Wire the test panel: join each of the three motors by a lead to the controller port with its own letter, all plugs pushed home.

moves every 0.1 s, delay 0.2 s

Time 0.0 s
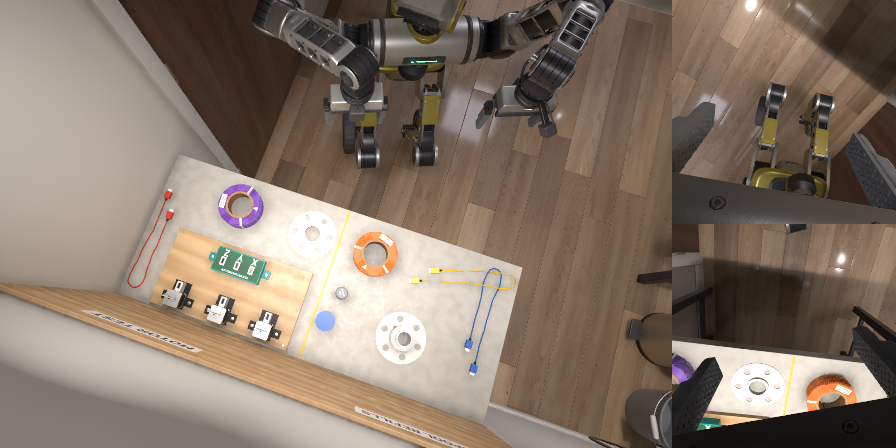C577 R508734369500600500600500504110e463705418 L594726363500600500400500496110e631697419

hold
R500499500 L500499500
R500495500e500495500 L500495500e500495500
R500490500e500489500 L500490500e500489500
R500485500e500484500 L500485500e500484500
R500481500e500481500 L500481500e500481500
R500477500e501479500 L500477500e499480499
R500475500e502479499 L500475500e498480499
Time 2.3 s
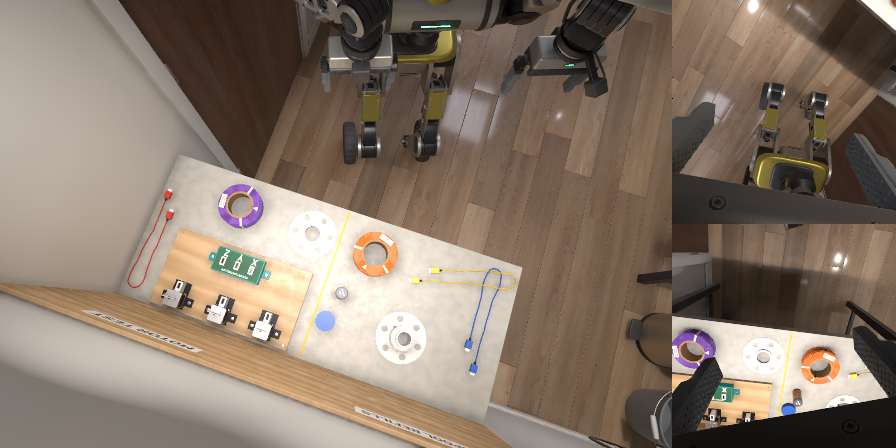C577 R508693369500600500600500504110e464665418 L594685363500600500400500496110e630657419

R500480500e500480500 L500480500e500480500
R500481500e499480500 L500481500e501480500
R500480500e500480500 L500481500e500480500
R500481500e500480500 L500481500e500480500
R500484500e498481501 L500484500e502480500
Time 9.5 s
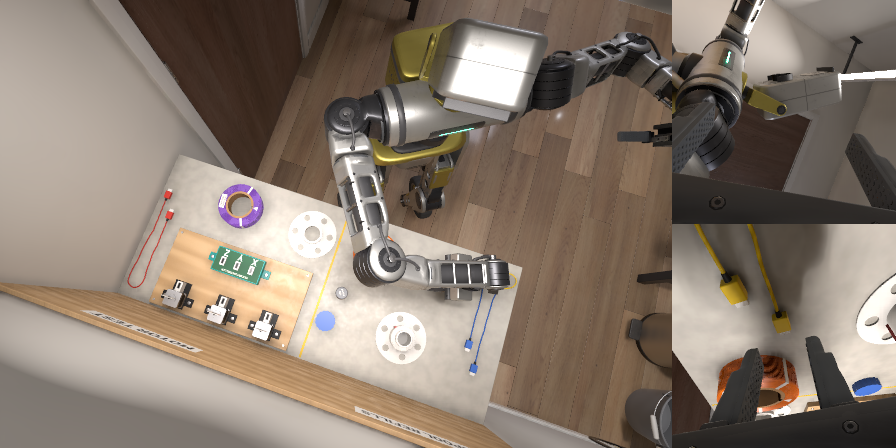C577 R561785278454589505490500401037e519708280 L652696344403477489525407473110e673730411

R500500500500500500500
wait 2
R497504500500499503496
R494509499500498507489
R490517499501496511500
R488522499501495513500
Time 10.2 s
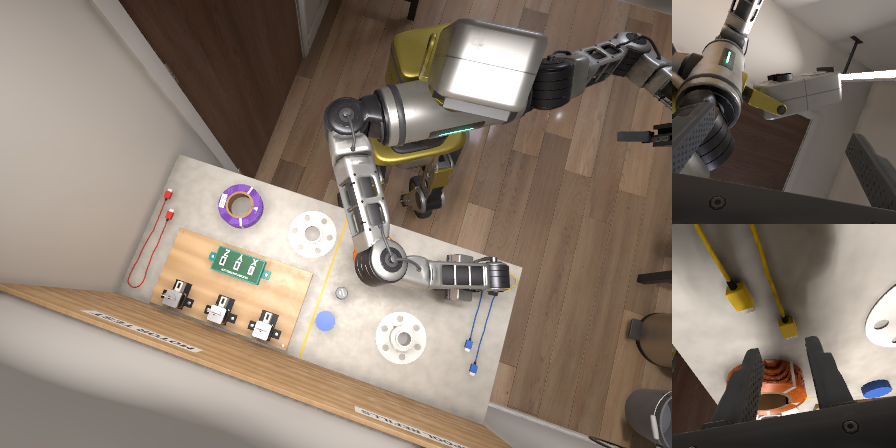C577 R560786279452587505490500400026e521710281 L651696344403477489525407473110e673730411

R490522500501496511500
R494518500501498508500
R497512500500499504500
R499506500500499501497
hold
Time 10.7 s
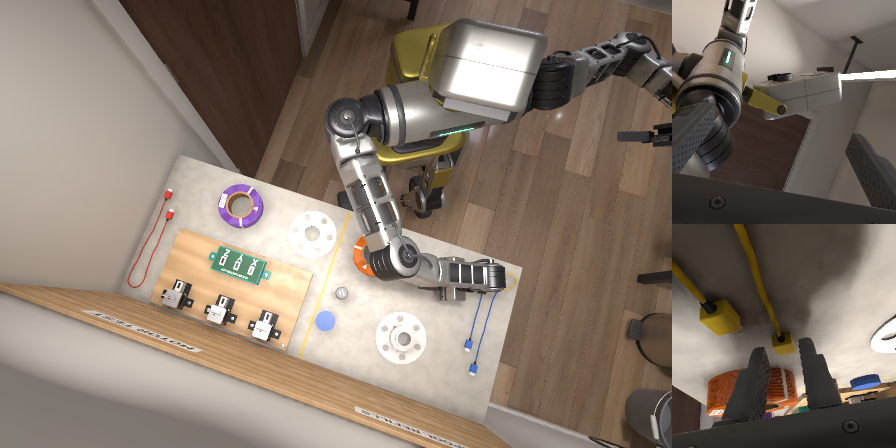C577 R555797278436577502496500400026e529718284 L652696344403477489525407473110e673730411

hold
R501500500500500500477
hold
R500500500
hold
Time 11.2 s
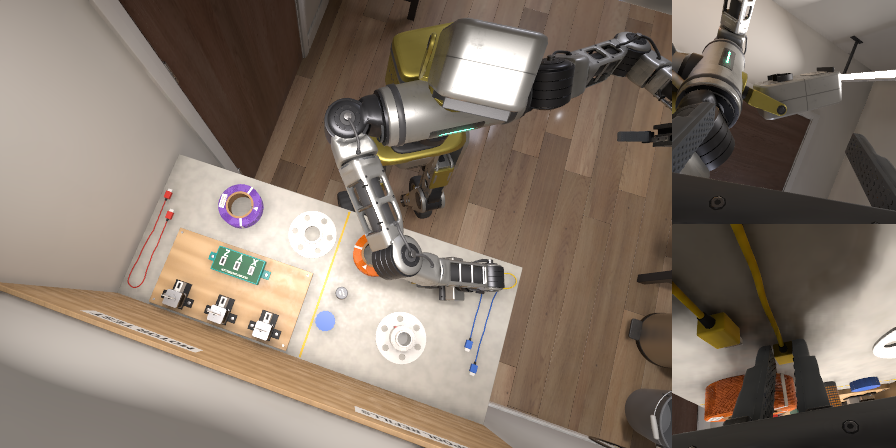C577 R555798278435576502497500400016e529718284 L652696344403477489525407473110e673730411

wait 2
R500495500
R500488501500501499500
R504479504500503497500
R509472509500505495500
R517467519500510491500e489477495
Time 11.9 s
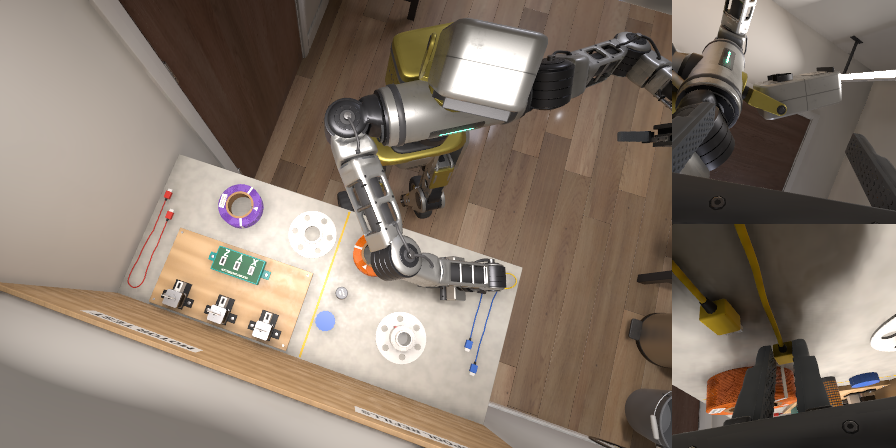C577 R556792279437578503495500400016e527715283 L652696344403477489525407473110e673730411

R523467528500516487500e486477495
R524468533501521484500
R522470534501525483500
R517473533502527484500
R510476531503528486500
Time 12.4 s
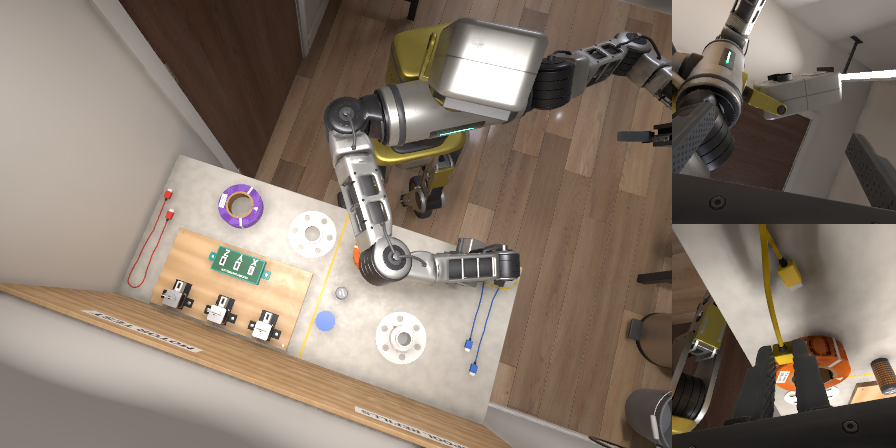C577 R567775294463591520464506407016e518704280 L652696344403477489525407473110e673730411

R501478527504529489500
R493481524505530491500
R484485520506530494500
R476488516506530497500
R467492512506530500500
